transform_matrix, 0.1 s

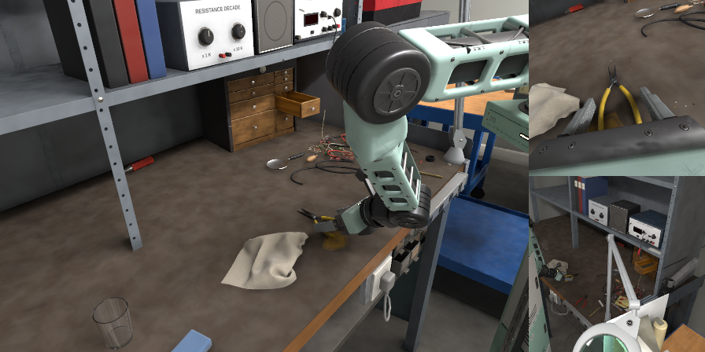R 578 -279 20, 55 -63 -55, -76 -65 -1, 79. Camera 745 462 540, -1 -89 -47, -100 4 -4
matrix: 0.355 -0.759 0.546 0.578 -0.421 -0.651 -0.632 -0.279 0.835 -0.005 -0.551 0.020; gripper: 0.079

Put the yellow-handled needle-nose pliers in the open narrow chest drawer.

matrix: 0.357 -0.760 0.543 0.577 -0.416 -0.650 -0.636 -0.279 0.837 0.001 -0.548 0.013
